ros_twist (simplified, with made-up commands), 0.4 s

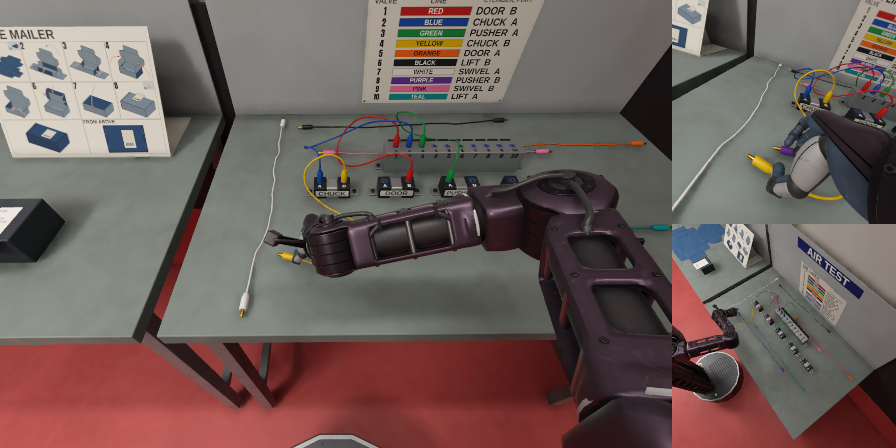R 482 71 43, 8 43 -90, 99 -17 1, 15, tips 14 20 90, 14 59 92, 6 36 62, -8 34 56, -18 33 50. Base. Head 0 50. Camera 128 -1 532, 64 0 -77, 0 -100 0

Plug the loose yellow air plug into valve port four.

twist: {linear: {x: -0.003, y: 0.005, z: -0.010}, angular: {x: 0.00, y: 0.00, z: 0.00}}
gripper: {position: 0.015}
thumb: {thumb_x: 0.000, thumb_y: 0.000, thumb_z: 0.000}
index: {index_x: 0.000, index_y: 0.000, index_z: 0.000}
middle: {middle_x: 0.000, middle_y: 0.000, middle_z: 0.000}
ring: {ring_x: 0.000, ring_y: 0.000, ring_z: 0.000}
little: {little_x: 0.000, little_y: 0.000, little_z: 0.000}
cmd_vel: {linear: {x: 0.000, y: 0.000}, angular: {z: 0.000}}
head: {pan: 0.00, tilt: 0.00}
